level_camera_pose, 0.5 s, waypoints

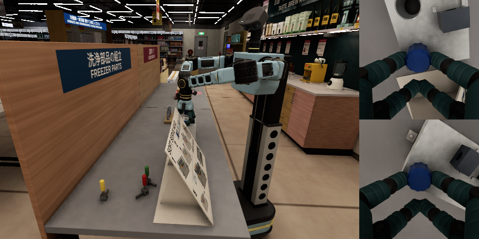R 33 396 1240, 0 100 0, 45 0 -90, 19, tips 19 -17 129, 19 18 131, -19 5 131, -19 -4 131. L 36 398 1034, 0 100 0, 96 0 -28, 19, tips 19 17 130, 19 -19 130, -19 -4 131, -19 5 130. Base. Camera 1375, 1 34 94, 100 -2 0
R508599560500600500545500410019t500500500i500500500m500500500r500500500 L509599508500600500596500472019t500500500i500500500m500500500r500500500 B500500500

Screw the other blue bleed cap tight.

R508599561500600500524500403005t500526486i500458472m500461466r500540465 L508599509500600500587500451004t500473485i500541473m500539466r500461467
